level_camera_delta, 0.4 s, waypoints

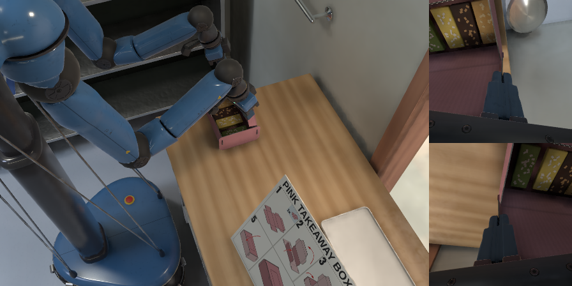R 74 1013 798, 27 95 15, -63 6 77, 1. L 3 1013 996, 30 95 5, 0 -6 100, 1. Base. Camera 1178, -3 83 56, 100 3 0

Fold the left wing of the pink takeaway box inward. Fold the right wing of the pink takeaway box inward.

R484508500513529488499 L487509490498471484499 B500500500
